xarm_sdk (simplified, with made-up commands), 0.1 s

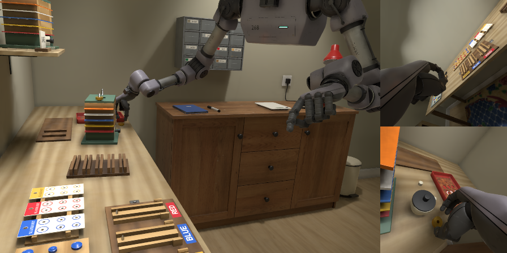R 362 -606 45, -1 0 -100, 27 -96 0, 40, tips 15 19 124, 23 74 125, 5 74 125, -11 40 66, -27 38 59. L 472 388 221, 43 30 -85, -90 25 -36, 0, tips 32 -78 94, 26 -110 121, 5 -40 64, -11 -38 59, -27 -36 54. Base. Camera 1123 659 396, -68 -69 -26, -72 69 5
right.set_servo_cartesian([361.9, -605.9, 44.9, -180.0, 0.3, 15.5])
right.set_gripper_position(351)
right.move_thumb(15.1, 19.3, 124.4)
right.move_index(22.9, 74.0, 125.0)
right.move_middle(5.0, 73.9, 124.9)
right.move_ring(-11.3, 40.2, 66.2)
right.move_little(-27.0, 37.6, 59.4)
left.set_servo_cartesian([471.7, 387.6, 220.5, -157.2, 22.1, -96.9])
left.set_gripper_position(0)
left.move_thumb(32.4, -78.2, 94.0)
left.move_index(26.5, -110.1, 121.2)
left.move_middle(5.0, -40.1, 64.2)
left.move_ring(-11.2, -37.7, 58.9)
left.move_little(-26.8, -36.0, 54.4)
base.move(0.0, 0.0, 0.0)

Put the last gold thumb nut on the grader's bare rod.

right.set_servo_cartesian([362.6, -606.6, 35.9, -180.0, 0.4, 15.5])
right.move_thumb(15.3, 18.8, 124.3)
right.move_index(22.7, 74.1, 125.0)
right.move_middle(5.0, 74.0, 124.9)
right.move_ring(-11.5, 40.5, 65.9)
right.move_little(-27.1, 37.6, 59.5)
left.set_servo_cartesian([471.7, 387.5, 220.5, -157.2, 22.1, -96.9])
left.move_thumb(32.3, -78.2, 94.0)
left.move_index(26.7, -109.6, 121.0)
left.move_middle(5.0, -39.9, 65.0)
left.move_ring(-10.8, -37.7, 58.9)
left.move_little(-26.9, -36.0, 54.3)
